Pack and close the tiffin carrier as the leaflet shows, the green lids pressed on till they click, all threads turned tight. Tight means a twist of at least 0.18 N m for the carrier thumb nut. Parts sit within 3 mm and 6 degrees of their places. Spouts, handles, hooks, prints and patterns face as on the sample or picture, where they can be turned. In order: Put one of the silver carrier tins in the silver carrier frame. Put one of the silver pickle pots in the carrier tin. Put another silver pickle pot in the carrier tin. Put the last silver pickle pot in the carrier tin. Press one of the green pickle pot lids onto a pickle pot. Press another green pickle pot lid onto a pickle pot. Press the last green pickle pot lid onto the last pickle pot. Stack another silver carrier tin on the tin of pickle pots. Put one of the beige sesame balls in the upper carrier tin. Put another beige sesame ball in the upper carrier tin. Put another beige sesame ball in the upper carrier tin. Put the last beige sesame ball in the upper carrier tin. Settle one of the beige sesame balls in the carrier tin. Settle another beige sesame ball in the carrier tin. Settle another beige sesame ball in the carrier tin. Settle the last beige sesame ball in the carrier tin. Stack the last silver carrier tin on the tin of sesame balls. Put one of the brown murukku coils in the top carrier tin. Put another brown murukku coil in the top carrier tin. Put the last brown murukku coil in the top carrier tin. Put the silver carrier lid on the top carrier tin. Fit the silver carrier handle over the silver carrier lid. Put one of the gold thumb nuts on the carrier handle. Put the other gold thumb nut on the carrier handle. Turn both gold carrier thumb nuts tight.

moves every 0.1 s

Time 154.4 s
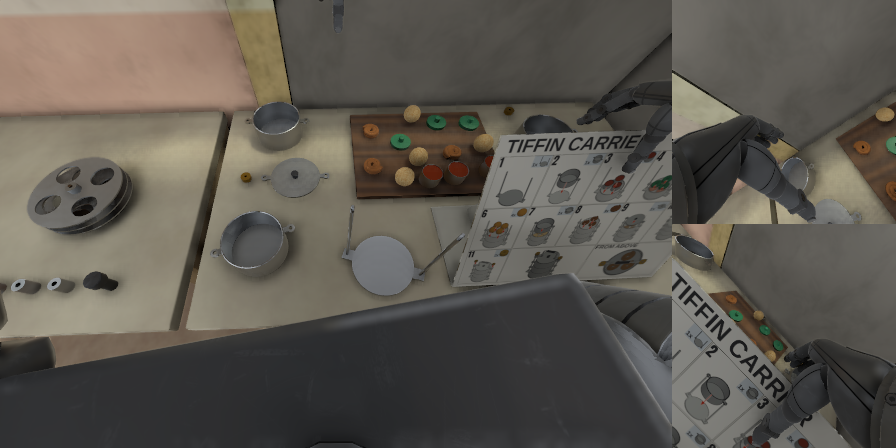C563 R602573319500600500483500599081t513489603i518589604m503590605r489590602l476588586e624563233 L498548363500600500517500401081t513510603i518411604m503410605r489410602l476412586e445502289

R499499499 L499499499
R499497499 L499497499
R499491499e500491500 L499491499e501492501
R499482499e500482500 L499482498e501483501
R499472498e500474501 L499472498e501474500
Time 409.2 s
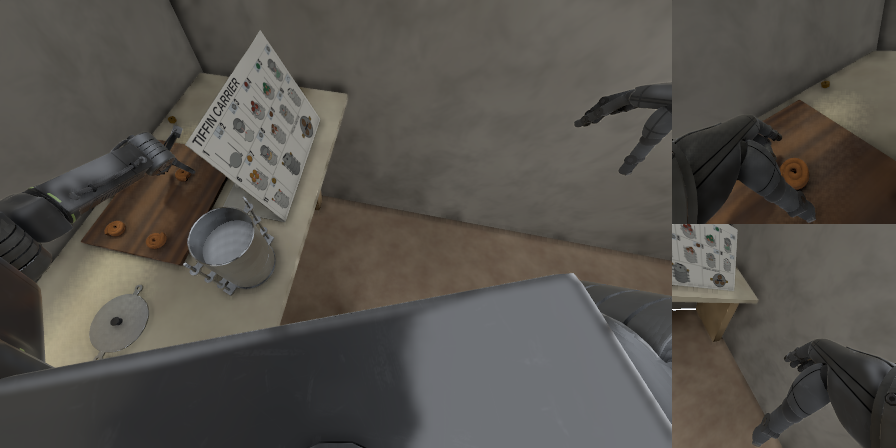C563 R603574320500600500483500599081t513489603i518589604m503590605r489590602l476588586e625563233 L385643369513593533593500464060t512510603i513413604m505464563r492467555l482467550e389575276

L499501499t500498501i500501501
L499508498500499500500t500490501i500506501m500500499
L499515498t500491501i500512501
L500520498i500506500
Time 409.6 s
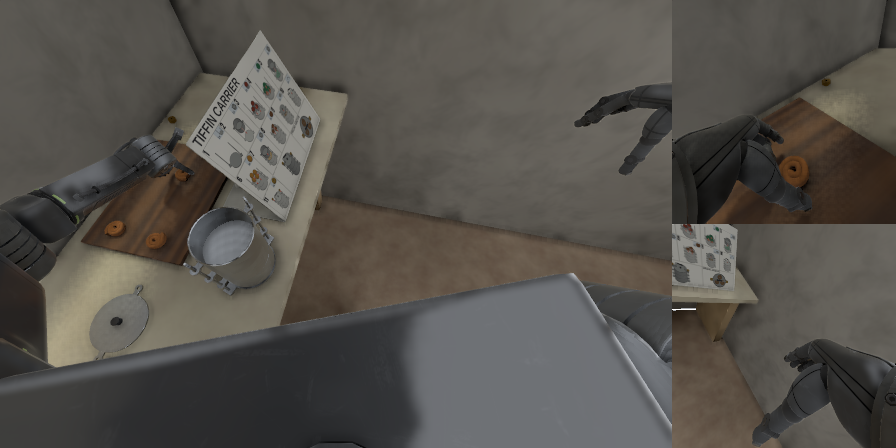C563 R603574320500600500483500599081t513489603i518589604m503590605r489590602l476588586e625563233 L385646369513593534594500465047t513502604i513422606m505464562r492467555l482467550e390576276

L500521498500499500500t500495500i500504500
L500516498t500495500i500503500
Lt501485501i501514501m500500498r500499499l500500499
Lt500496500i500503500m500499500r500499500l501500500
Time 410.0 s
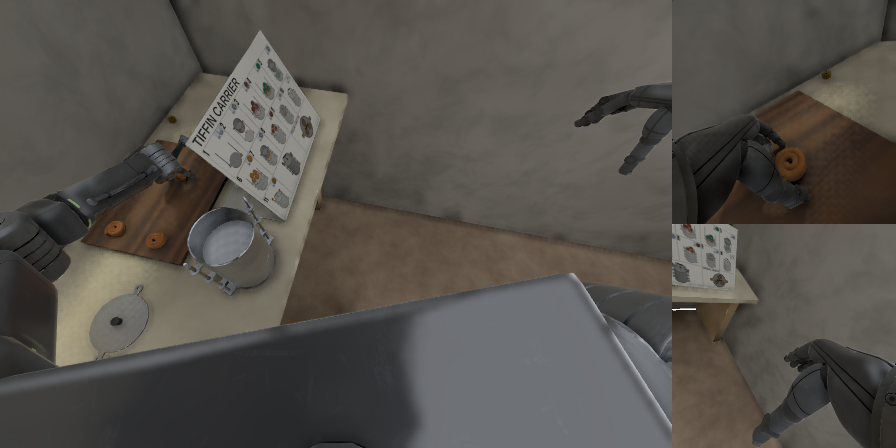C563 R603574320500600500483500599081t513489603i518589604m503590605r489590602l476588586e625563233 L385651369512593534594500465034t513493605i513430606m505464561r492466555l482467549e392579277

Lt500501500i500498500l500500501
Li499493499m500500501r500500501l500500501
Li500496500
Lt500499500i500501500
Lt500496500i500504500
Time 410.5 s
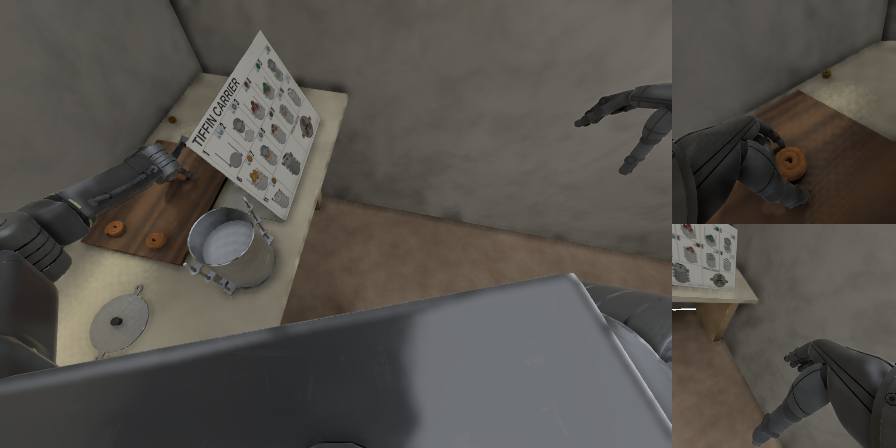C563 R603574320500600500483500599081t513489603i518589604m503590605r489590602l476588586e625563233 L385651369512593534594500465040t513496605i513424606m505463562r492466556l482467550e392579277

hold
Lt500496500i500503500
Lt500497500i500504500
Lt500497500i500504500
Lt500497500i500504500
Lt500499500i500501500
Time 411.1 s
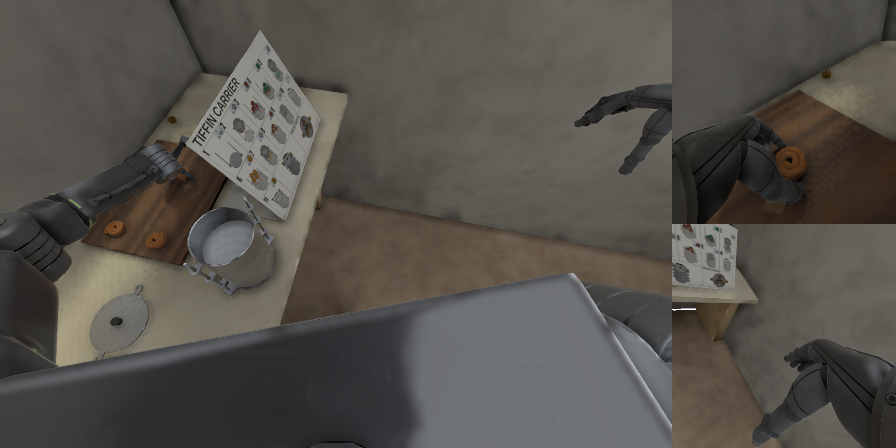C563 R603574320500600500483500599081t513489603i518589604m503590605r489590602l476588586e625563233 L385651369512593534594500465032t512491605i513430606m505464562r492466555l482467550e392579277

Lt500495500i500506500m500500499r500500499l500500499
Lt500493500i500507500m500500497r500500497l501500498
Li501508499
Lt501492499m500500497l501500498
Lm500500497r500500498l500500498
Lr500500498l500500498
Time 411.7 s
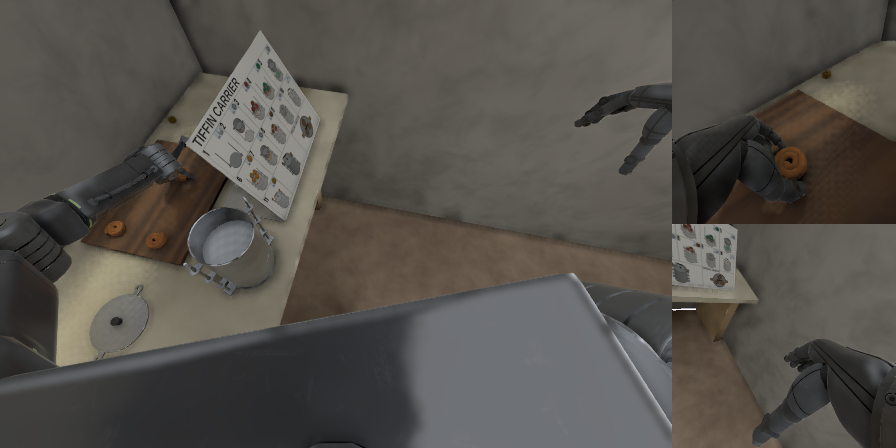C563 R603574320500600500483500599081t513489603i518589604m503590605r489590602l476588586e625563233 L385651369512593534594500465031t513491605i513431605m505463558r492466553l483467548e392579277

Lm500500497r500500498l500500498
hold
Lt500493500m500500498r500500498l500499498
L500498499
L501491497500502500500
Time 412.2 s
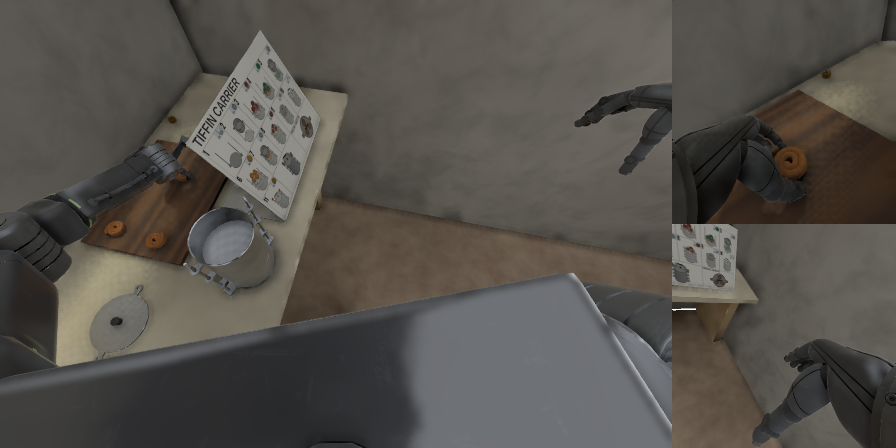C563 R603574320500600500483500599081t513489603i518589604m503590605r489590602l476588586e625563233 L385651369512593534594500465031t513491605i513431605m505463555r492466550l482466545e392579277

L503484495500505500500
L507479490500512500500t500492499i500507500m500499499r500499499l500499499
L511477484501518500500
L514476480501523500500e473479472
